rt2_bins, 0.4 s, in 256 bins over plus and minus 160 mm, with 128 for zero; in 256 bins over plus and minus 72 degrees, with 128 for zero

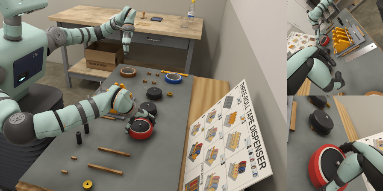R 668 -79 40, 2 -1 -100, 71 71 1, 81, tips 13 -15 100, 18 98 98, 3 96 103. L 478 311 173, 0 0 -100, -32 95 0, 9, tips 14 -24 90, 15 -54 92, 5 -37 63. Base. Camera 820 -727 621, -18 82 -54, 97 25 5

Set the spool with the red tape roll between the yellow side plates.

0 126 128 129 107 110 130 1 129 121 124 128 135 123 128 137 121 127 128 128 128 128 128 227 128 128 128 128 128 128 128 128 128 128 128 128
